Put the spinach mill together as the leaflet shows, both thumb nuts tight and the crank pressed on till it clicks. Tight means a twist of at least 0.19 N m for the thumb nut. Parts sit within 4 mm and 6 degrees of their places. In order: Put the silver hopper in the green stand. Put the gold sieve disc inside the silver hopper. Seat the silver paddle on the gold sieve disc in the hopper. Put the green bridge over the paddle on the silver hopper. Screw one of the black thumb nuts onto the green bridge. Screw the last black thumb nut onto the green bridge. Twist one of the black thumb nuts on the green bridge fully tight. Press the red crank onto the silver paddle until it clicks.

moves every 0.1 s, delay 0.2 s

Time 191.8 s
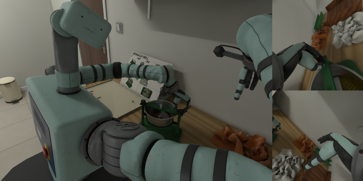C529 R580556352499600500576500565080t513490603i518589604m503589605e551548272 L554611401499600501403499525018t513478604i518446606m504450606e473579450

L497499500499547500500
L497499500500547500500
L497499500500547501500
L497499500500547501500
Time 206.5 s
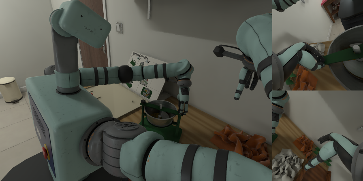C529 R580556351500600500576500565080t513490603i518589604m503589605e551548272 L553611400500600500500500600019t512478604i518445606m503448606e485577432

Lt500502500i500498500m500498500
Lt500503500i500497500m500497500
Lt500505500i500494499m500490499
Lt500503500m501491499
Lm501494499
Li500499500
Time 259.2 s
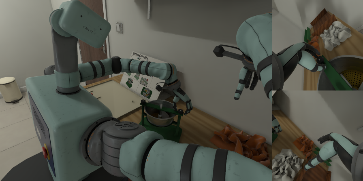C529 R580556352500600500576500565080t513490603i518589604m503589605e551548272 L553612401500600500417500555038t513486604i518435605m503436606e472573452

L495487502500499500500
L490477504500496500500
L480479510500491500500
L470486515500486500500
L464492518500483500500
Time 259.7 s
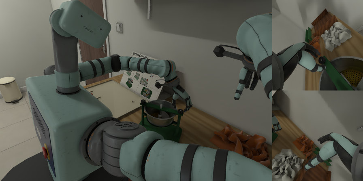C529 R580556352499600500576500565080t513490603i518589604m503589605e551548272 L552607401500600500415500553037t513485604i518436605m504436606e471569454

L462496519500482500500
L462498520500482501500
L462498519500482501500
L462499519500482501500
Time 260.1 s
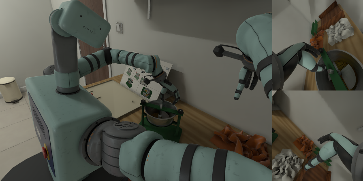C529 R580556352500600500576500565080t513490603i518589604m503589605e551548272 L537603409501600501405501531037t513485604i518436605m504436606e458562464

L462499519500482501500
L463501519500482501500
L465503518500484501500
L474505513500488501500
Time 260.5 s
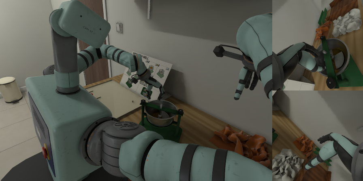C529 R580556351499600500576500565080t513490603i518589604m503589605e551548272 L521603418501600501400501503037t513485604i518436605m504436606e444557471

L484507508500492501500
L492505504500496501500
L496502501
L498500500
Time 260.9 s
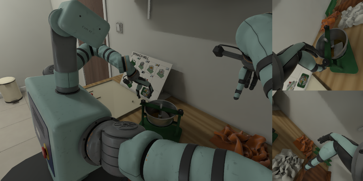C529 R580556352500600500576500565080t513490603i518589604m503589605e551548272 L510605424500600500401500484037t513485604i518436605m504436606e435555474

hold
hold
hold
hold
hold
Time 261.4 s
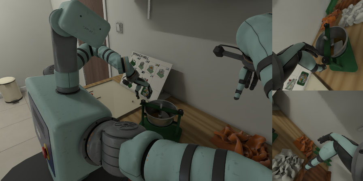C529 R580556352500600500576500565080t513490603i518589604m503589605e551548272 L509606424500600500401500483037t513485604i518436605m504436606e434555474

hold
L499499500
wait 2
L499504499500499500500
L499509498
L499510498
L499508498
L499504499
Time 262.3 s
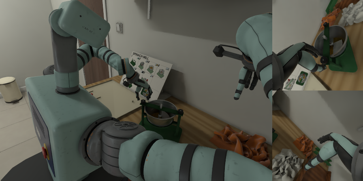C529 R580556352500600500576500565080t513490603i518589604m503589605e551548272 L510609424500600500402500483037t513485604i518436605m504436606e436557474

L499501499
hold
hold
hold
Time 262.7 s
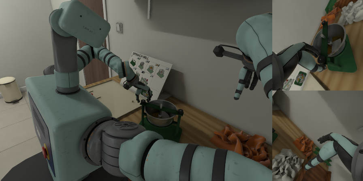C529 R580556352500600500576500565080t513490603i518589604m503589605e551548272 L510611423500600500402500483037t513485604i518436605m504436606e436558474

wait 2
L499498501499499499500t500494500i500506500m500506500
Lt500489500i500512500m500512500
L498499500t500495499i500503499m500502499
Lt501484496i500510497m500505498
Lt502474490i499515494m500507496
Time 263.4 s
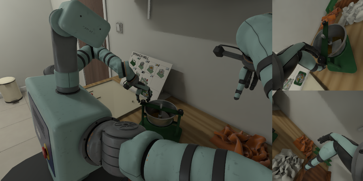C529 R580556352500600500576500565080t513490603i518589604m503589605e551548272 L510611423500600500402500482028t513481605i518441606m504441606e436559474

Lt503468486i499520492m500511496
Lt503470487i499519493
L500498501500504500500t503470486i499521492
L500498500500522500500
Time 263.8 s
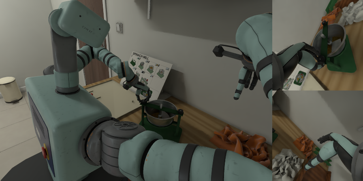C529 R580556352500600500576500565080t513490603i518589604m503589605e551548272 L509612423500600499402500482017t513476603i517444604m504447603e436559474

L500499500500541500500
L500499501500549500500
L500499500499550499500e494518503
L500499499499550499500
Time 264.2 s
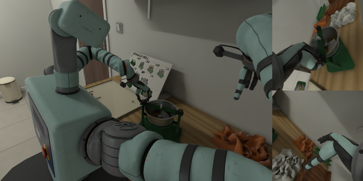C529 R580556352500600500576500565080t513490603i518589604m503589605e551548272 L509612423499600500401499514017t515475604i515444604m503448603e431562476

L500498498499551500500t498471487i503523491
L499498497500551500500
L498498497500551500500
L497498497500551500500t498474488m500503499
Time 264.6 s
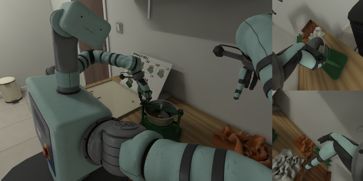C529 R580556352500600500576500565080t513490603i518589604m503589605e551548272 L510612424499600500439500579015t516473603i514443605m503449603e433569476

L497498498499548500500t499475489i497522491
L496498499500530500500t499476490i497521492m501504499
L496498499500511500500t499477490
Lm501503499
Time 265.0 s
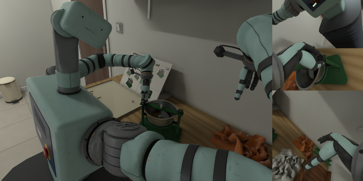C529 R580556351500600500576500565080t513490603i518589604m503589605e551548272 L510612423499600499509501600015t514474603i519443605m503448603e447573471

Lt497477490m501502499
Lt498483494i500516495
Lt499494499i500505499m500501500
Lt500501500i500499500m500499500
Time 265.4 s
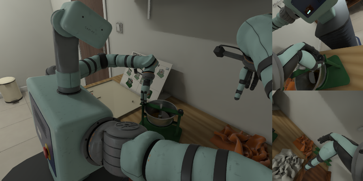C529 R580556352499600500576500565080t513490603i518589604m503589605e551548272 L511611423499600499518501598015t515474603i518443605m503449603e449573470

Lt500501500m500498500
Lt500501499i500498500m500497500
Lt500501500i500498500m500497500
Lt499506500i500494500m500493501
Lt498507500i500495500m501492501
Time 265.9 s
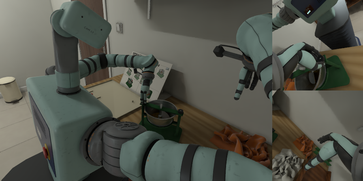C529 R580556351500600500576500565080t513490603i518589604m503589605e551548272 L510611423499600499518501598020t515477604i518441605m502447603e449573470

Lt498506500i500498500m501492501
Lt498503501i500501500m501496501
L499499500500497500500
L499499500501479500500
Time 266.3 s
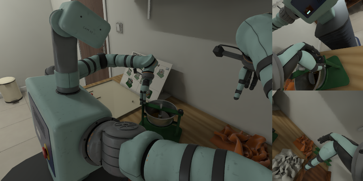C529 R580556352500600500576500565080t513490603i518589604m503589605e551548272 L510611423499600499518501598033t514483604i518436605m503439605e449573470

L498499501501460500500
L497499501500452499500
L498498501500450499500
L498498500499452499500
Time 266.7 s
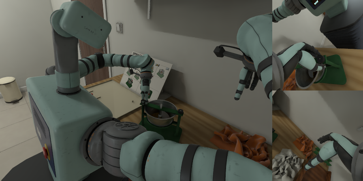C529 R580556352499600500576500565080t513490603i518589604m503589605e551548272 L510612423499600500487499599034t513484605i518438605m503438605e443573473

L499498500499458499500
L499499499499473499500
L499499499499487499500
L499499500500495499500
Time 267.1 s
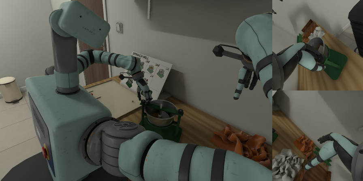C529 R580556352500600500576500565080t513490603i518589604m503589605e551548272 L510611423499600500425500566034t513484605i518438605m503438605e431567476

hold
L499498500500500500500
hold
hold
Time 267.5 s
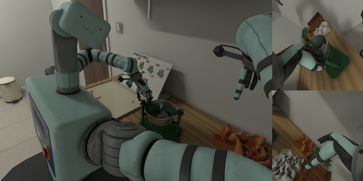C529 R580556352500600500576500565080t513490603i518589604m503589605e552548272 L510612423500600499418501557034t513484605i518438605m503438605e429566476

hold
L499499500501500500500t500494500i500505500m500505500
hold
L499499499t500494500i500505500m500505500
Lt500495500i500505500m500505500
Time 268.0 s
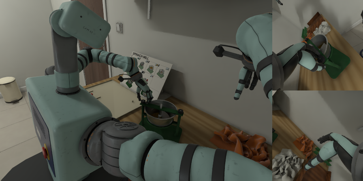C529 R580556352500600500576500565080t513490603i518589604m503589605e551548272 L510612423500600500418500557032t513483605i518438605m503438605e430566476

Lt500500499i500505500m500505500
Lt501491497i500505498m500502499
Lt502478492i499513495m500505497
L498499500500504500500t504467486i499520492m500508496
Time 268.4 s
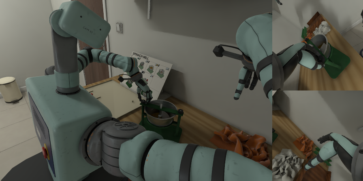C529 R580556352500600500576500565080t513490603i518589604m503589605e551548272 L510612423500600500418500557021t513478605i518444606m503445605e430566476

L498498500500521500500t504468486i499520492
L499498499501540500500t504469485i499522491
L499498498500548500500i500524490m501507497
L499498498500550500500t499471487m501506498
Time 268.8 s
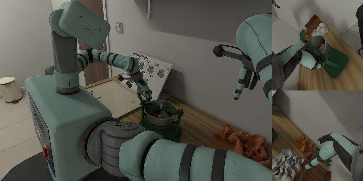C529 R580556352500600500576500565080t513490603i518589604m503589605e551548272 L510612423500600500426500568016t514475604i517443605m503448603e431567476

L498498497500551500500t495473488i504523491m501505498
L496498497500547500500t494476490i502522493m500501500
L496498498500529500500t493478491i500520493m500499500
L496498500501510500500t492481492i499518494m500498500
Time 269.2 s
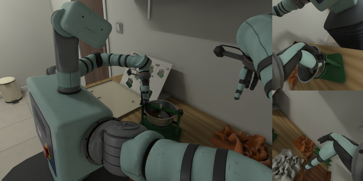C529 R580556352499600500576500565080t513490603i518589604m503589605e551548272 L511612423500600500493500600013t519473603i517442605m503452603e444572472

Lt491483494i499516495m501497501
Lt490486495i499515496m501497501
Lt493490497i500511497
Lt501497499i500504499m499500500
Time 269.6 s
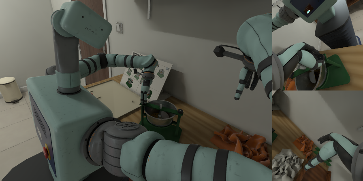C529 R580556352500600500576500565080t513490603i518589604m503589605e551548272 L511612423501600500518500598014t518473604i518441606m503451603e449573470

Lt507501500i501499500m499500499
Lt507502500i500498500m499499500
Lt505502500i500498500m500498500
Lt503502500i500498500m500497500
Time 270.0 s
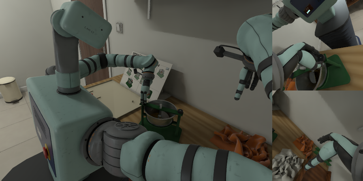C529 R580556351499600500576500565080t513490603i518589604m503589605e551548272 L511612423501600500518500598016t513474604i518441606m503451603e449573470

L497499500t501506500i500495500m500492501
Lt498507501m500488502
Lt496506501i500498500m501487502
Li500502499m501494501
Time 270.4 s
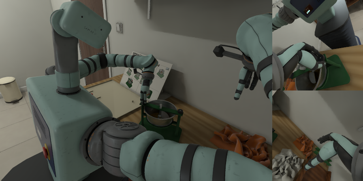C529 R580556352500600500576500565080t513490603i518589604m503589605e551548272 L510612423500600500518500598022t518477604i518438606m502448603e449573470

L499499501500497500500t497501500
L499499501500482500500i500502500
L498499500500464500500
L498499500500457500500
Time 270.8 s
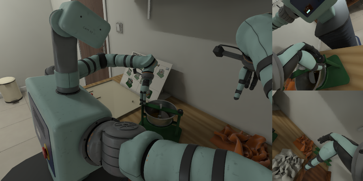C529 R580556352500600500576500565080t513490603i518589604m503589605e551548272 L510612423500600500516500599034t514483605i518437605m503437605e449573470

L498498500500456500500t499501500e470490510
L498498500500458499500
L499498500500463499500
L499498499499475499500
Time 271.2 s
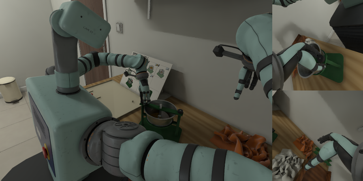C529 R580556352500600500576500565080t513490603i518589604m503589605e551548272 L510612423499600501457499590033t513483605i518438606m503437605e437570475

L499499499499488499500
L499499500
L499498500500499500500
hold
